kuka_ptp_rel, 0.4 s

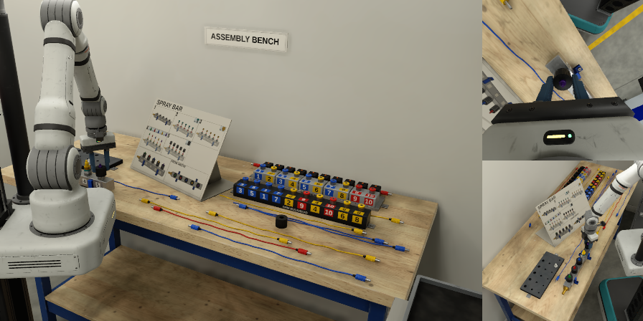R joints -87 24 126 0 30 154, 85 411 91, 0 0 -100, -92 -38 0, 36. Torso joints 547. Base. Camera 426 -1151 741, 9 92 -38, 100 -9 1

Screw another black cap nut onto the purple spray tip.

PTP_REL {A1 0.04, A2 0.05, A3 -0.01, A4 0.09, A5 -0.05, A6 7.81}
GRIP(26.2)
